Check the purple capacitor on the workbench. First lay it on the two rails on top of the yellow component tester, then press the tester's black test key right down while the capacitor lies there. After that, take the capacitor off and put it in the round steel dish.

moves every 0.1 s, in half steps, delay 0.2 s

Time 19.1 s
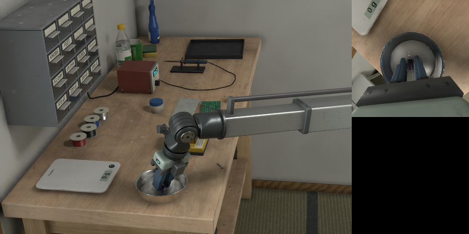C526 R476725605467591524578512561023e519676599

R527424505492496501540
R544416508488494502540
R553416511486494502540
R555422512486494501540
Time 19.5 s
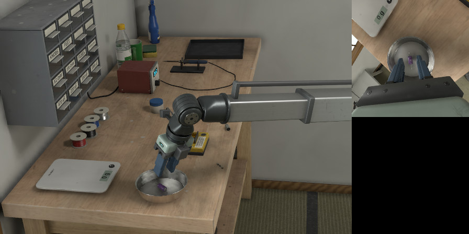C526 R480712606466592520577515562039e522665601

R551430511486496501540
R536448506490496502533
R525466504492498501500
R510484500
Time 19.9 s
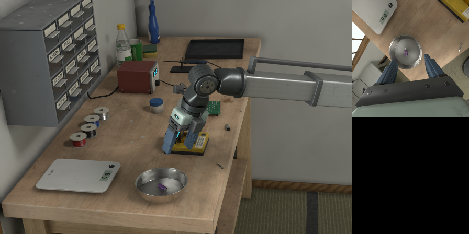C526 R491696608465593509574522563075e533651609

hold
R500500500
hold
hold
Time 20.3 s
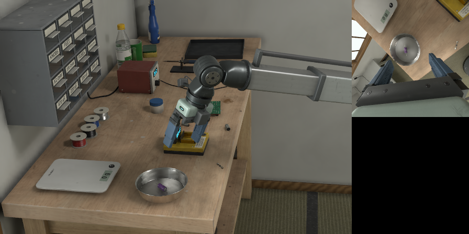C526 R493693608464593507574524563094e537647611

hold
hold
hold
hold
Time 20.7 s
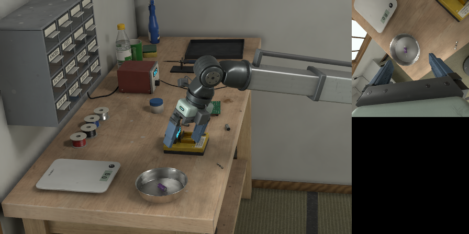C526 R493693608464593507574524563094e537647611

hold
hold
hold
hold
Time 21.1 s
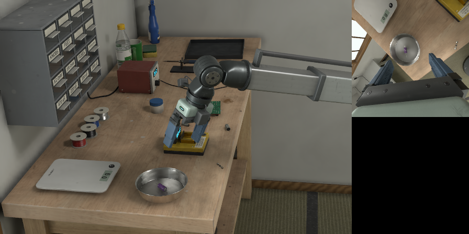C526 R493693608464593507574524563094e537647611

done
